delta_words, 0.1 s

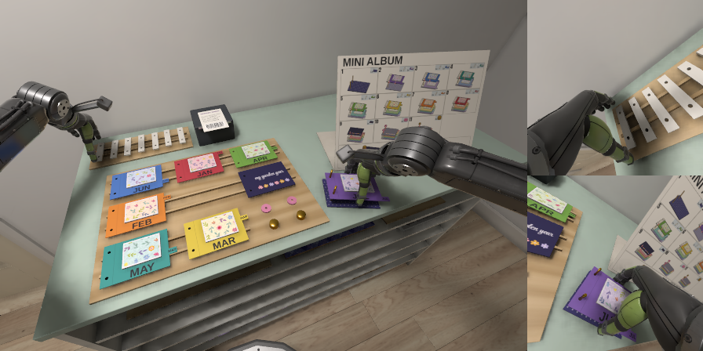R 234 436 391, -1 100 -1, 5 1 100, 86, tips 15 -4 125, 24 97 126, 6 97 125, -10 43 56, -22 42 51. L -506 434 542, -9 100 -4, 41 0 -91, 96, tips 15 10 124, 21 -104 125, 4 -103 125, -12 -104 122, -27 -99 105. Base. Head 6 46. Camera 1271, 0 72 70, 100 0 0

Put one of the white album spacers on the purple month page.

R down 16 close 15t500511501i500493501m500495500r500500500l501499501 L down 13 tipaway 0t500500500i500500500m500500500r500501500l499497498 B500500500
